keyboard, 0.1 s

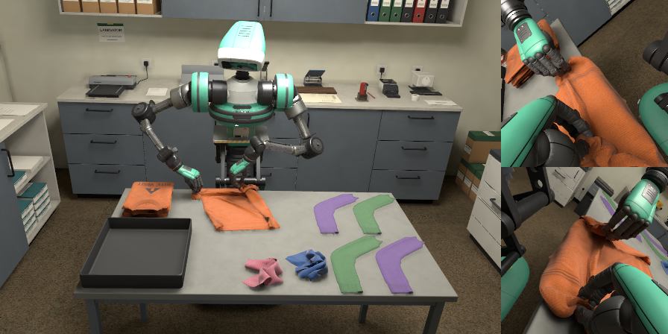R -234 985 1762, 10 99 -1, 99 -10 -5, 0, tips 16 47 121, 23 61 126, 3 59 126, -13 52 122, -28 54 109. L -17 950 1765, 16 99 0, 99 -16 5, 0, tips 13 -50 119, 21 -58 125, 4 -60 126, -13 -53 122, -28 -55 109. Base. Camera 1012, 1 44 90, 100 -3 0

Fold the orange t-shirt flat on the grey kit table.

L> d10 r9 j1
